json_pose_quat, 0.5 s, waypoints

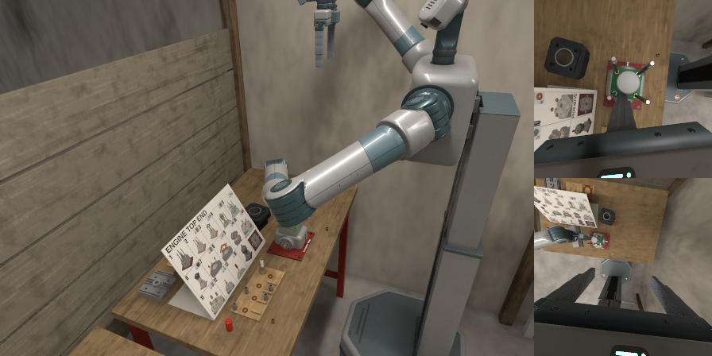R 438 -61 705, 0 0 -100, 0 -100 0, 128. L 504 208 160, 1 -26 -97, -96 -27 6, 0. Base. Camera 63 1199 977, 39 -77 -50, -90 -42 -6
{"right": {"position": [0.438, -0.061, 0.705], "rotation": [0.000, 1.000, 0.000, -0.001], "gripper": 0.128}, "left": {"position": [0.504, 0.208, 0.160], "rotation": [0.100, 0.792, -0.597, 0.082], "gripper": 0.000}, "base": [0.000, 0.000, 0.000]}

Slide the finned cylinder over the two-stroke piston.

{"right": {"rotation": [0.000, 1.000, 0.000, 0.000]}, "left": {"position": [0.511, 0.210, 0.247], "rotation": [0.099, 0.792, -0.597, 0.086]}}
